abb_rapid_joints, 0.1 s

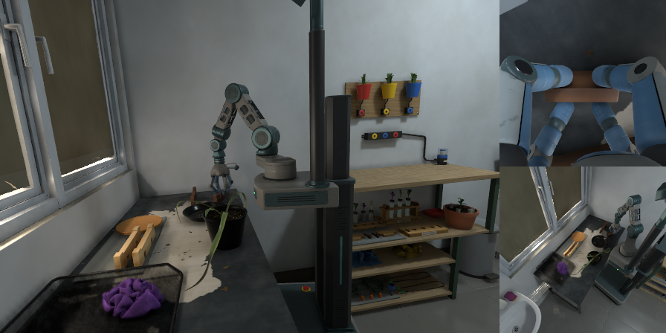R joints 73 -47 26 133 0 21 -60, 365 -280 46, 0 0 -100, 83 56 0, 37, tips 0 -28 156, 28 0 157, 0 28 157, -28 0 157. Torso joints 581. Base. Camera 161 1067 424, 3 -98 -18, -100 -2 -5
MoveAbsJ [72.5,-46.9,26.1,133.0,-0.1,20.9,-59.6], vmax, fine, tool0;
g_MoveTo 37.3;
Set_thumb [0.0,-28.1,156.4];
Set_index [27.7,0.0,157.2];
Set_middle [0.0,28.2,156.9];
Set_ring [-28.0,0.0,156.8];
Set_torso [581.3];
Set_base [0.0,0.0,0.0];

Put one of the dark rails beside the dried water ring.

g_MoveTo 49.4;
Set_thumb [0.0,-33.1,157.4];
Set_index [33.7,0.0,157.2];
Set_middle [0.0,33.2,156.9];
Set_ring [-33.0,0.0,156.8];
